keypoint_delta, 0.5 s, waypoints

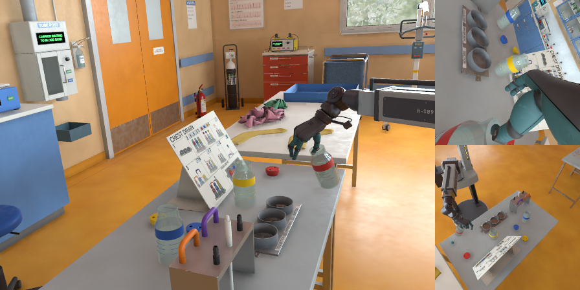R 284 461 1309, -12 95 30, -93 0 -37, 71, tips 15 5 122, 24 90 122, 6 90 123, -9 31 78, -19 32 71. Base. Camera 1374, -2 30 95, 100 6 0

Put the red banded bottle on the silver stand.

R565496521496500498505500501t500500500i500500500m500500500r499500500l500500501
